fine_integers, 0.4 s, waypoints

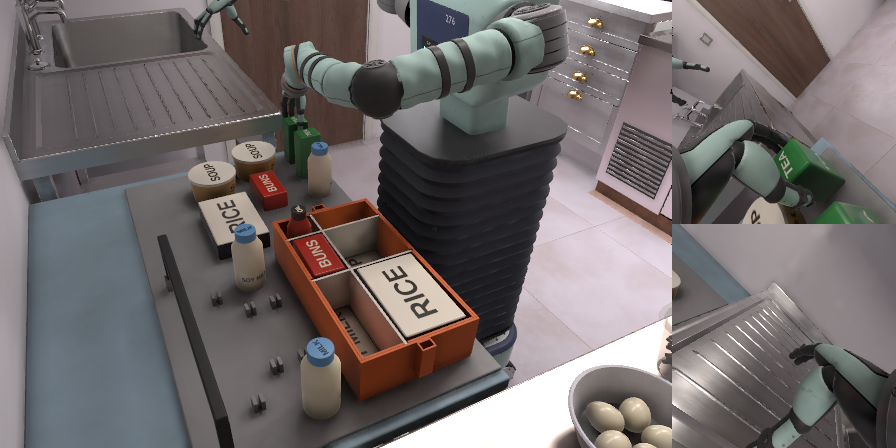R 461 -460 249, 0 1 -100, 100 -9 0, 81, tips 13 -22 96, 18 101 97, 3 101 98. L 377 -173 111, 0 0 -100, 1 100 0, 60, tips 12 -3 105, 18 -75 106, 3 -76 106. Base. Camera 780 924 649, -34 -73 -59, -91 42 0
46114,-45973,24935,-23185,-21151,-89,8060,1264,-2248,9592,1760,10086,9707,340,10143,9812,37676,-17289,11075,191,31383,54,6020,1240,-267,10489,1773,-7530,10561,343,-7566,10552,0,0,0

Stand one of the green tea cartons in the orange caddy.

46089,-46021,24939,-23185,-21148,-94,8060,1231,-2179,9648,1755,10082,9635,343,10152,9787,37651,-17221,10816,198,31391,41,5883,1243,-421,10490,1772,-7339,10561,341,-7319,10550,1,-18,-4
